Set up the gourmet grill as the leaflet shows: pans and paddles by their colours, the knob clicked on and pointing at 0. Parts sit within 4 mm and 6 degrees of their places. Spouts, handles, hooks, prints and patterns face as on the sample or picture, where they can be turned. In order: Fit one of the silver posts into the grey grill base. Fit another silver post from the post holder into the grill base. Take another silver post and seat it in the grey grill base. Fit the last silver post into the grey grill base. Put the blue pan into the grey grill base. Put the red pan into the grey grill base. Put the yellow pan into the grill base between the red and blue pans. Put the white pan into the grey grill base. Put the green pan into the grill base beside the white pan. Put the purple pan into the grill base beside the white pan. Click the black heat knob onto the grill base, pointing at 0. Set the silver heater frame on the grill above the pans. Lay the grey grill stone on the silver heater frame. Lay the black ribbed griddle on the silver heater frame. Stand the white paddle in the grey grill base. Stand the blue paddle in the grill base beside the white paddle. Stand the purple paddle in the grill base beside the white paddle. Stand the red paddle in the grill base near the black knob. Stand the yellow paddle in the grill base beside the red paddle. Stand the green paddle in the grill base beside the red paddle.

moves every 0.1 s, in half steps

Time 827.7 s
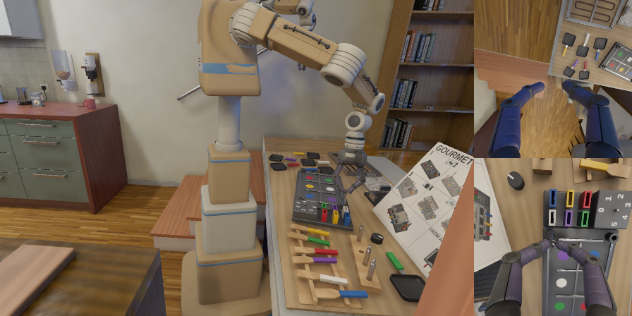C521 R600602446493598482403498526009t500487644i500513644e572501431 L590505619500600500519500402028t500523646i500478646e535430627

R497494500t500494501i500506502
Rt500495501i500505502
Rt500497501
Ri500502501
hold
R496494502
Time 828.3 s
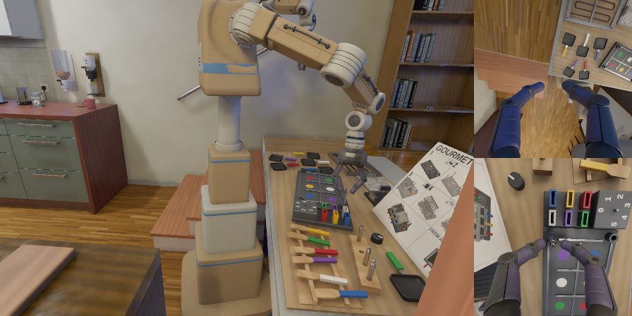C521 R600602446493598482403498526023t500480646i500520647e572501431 L590505619500600500519500402028t500523646i500478646e535430627

R496482502i500501500
R496466495
R493458472
R490458447
R487476420498500499500
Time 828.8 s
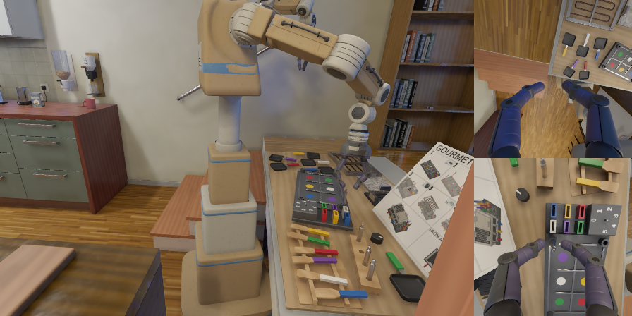C521 R599594438494598481403499526024t500480646i500520647e570497424 L590505620500600500519500402028t500523646i500478646e535430627

R487500405
R486514399
R484518398498500499500
R485518401
R486518409
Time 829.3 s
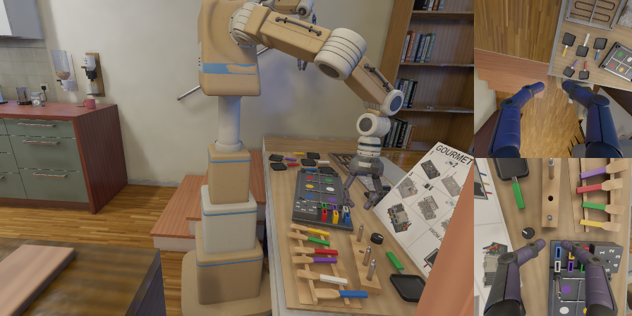C521 R596599412494598480403499526024t500480646i500520647e561495412 L590505619500600500519500402028t500523646i500478646e535430627

R489512432498498499500
R492506454
R496500479
hold
R496496502
hold
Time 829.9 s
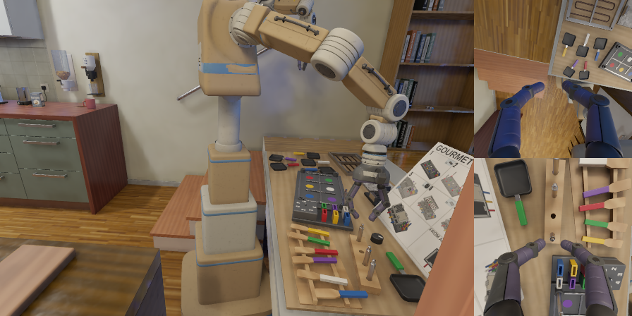C521 R595600403495598480403500525024t500480646i500520647e559495410 L590505619500600500519500402028t500523646i500478646e535430627

R496498502
R497508500498502499500
R499522502
R499536502
R499542502t500501500i500499500
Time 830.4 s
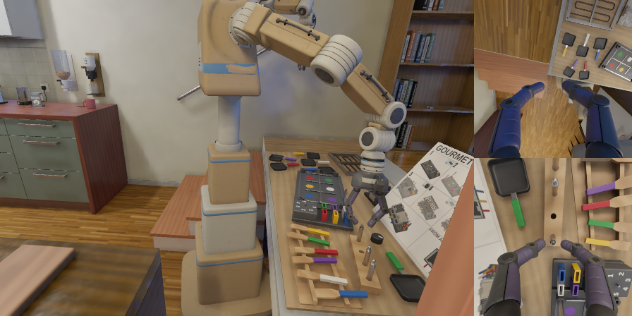C521 R595607403494598479403500526024t500480646i500520647e560499413 L590505619500600500519500402028t500523646i500478646e535430627

R496534502t500506498i500491497
R496522502t500504500i500495500
R496508502t500503501i500496501
Rt500502501i500498501
R498498503t500504500i500496500
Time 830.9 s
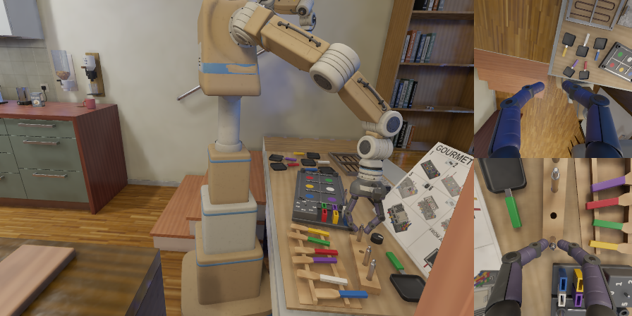C521 R595611403495598479403500526012t500485646i500514647e561503416 L590505619500600500519500402028t500523646i500478646e535430627

Rt500507497i500489496
Rt500502500i500498500
Rt500504499i500494498
Rt500509496i500487494
Rt500511495i500483492
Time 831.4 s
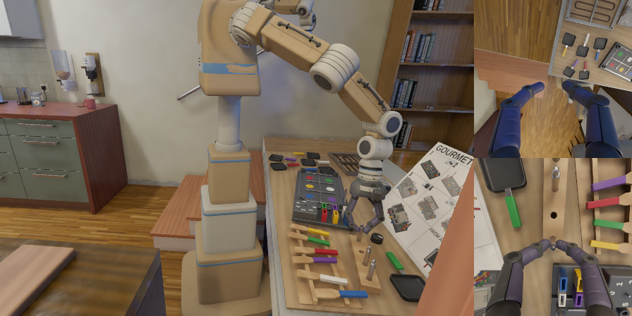C521 R595612403495598479403500526006t500488645i500511646e561503416 L590505619500600500519500402028t500523646i500478646e535430627

R497486500t500509496i500486494
R497468500
R492448511501504498500
R482428527501510498500e492452467
R468432549500516500500t500515493i500477489
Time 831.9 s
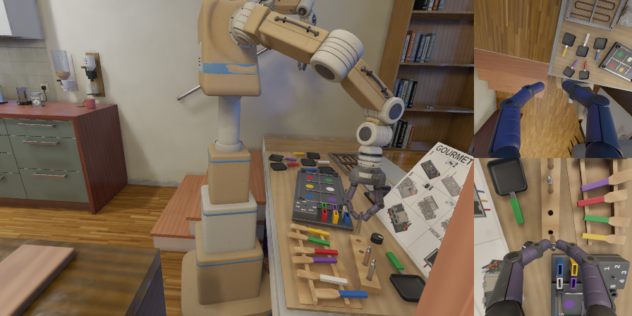C521 R593601406495598480405501530006t500488645i500511646e559496410 L590505619500600500519500402028t500523646i500478646e535430627

R452454574499522502500t500522488i500468481
R444476591502526501500
R441490596502526501500t500522488
R441496598502528501500
R440498600500528503500
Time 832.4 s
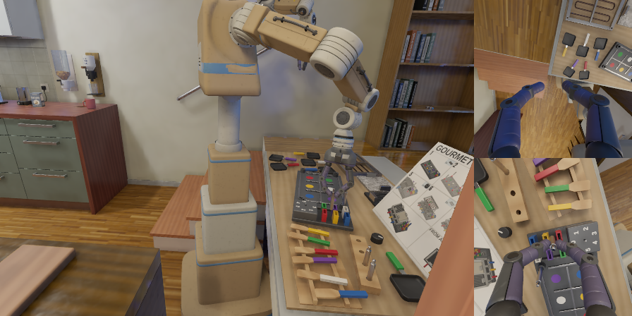C521 R579596430491598482414501551005t500489645i500510645e558495409 L590505619500600500519500402028t500523646i500478646e535430627

R439498597500526503500e528518536
R442498597502526501500e538508543
R448500586502524501500e538504543
R453502575502522501500e534506545
R465504554500516500500e527504538
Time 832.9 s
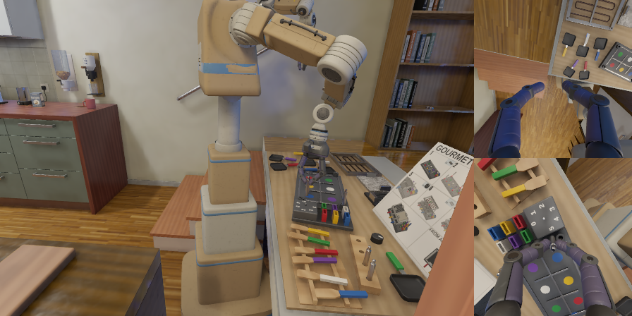C521 R566597452487598485426501568005t500489645i500510645e566498419 L590505619500600500519500402028t500523646i500478646e535430627

R478504533500510500500t500516492i500475487
R487506518502506501500t500510496i500484493
Rt500509497i500486494
R496502502
Rt500510496
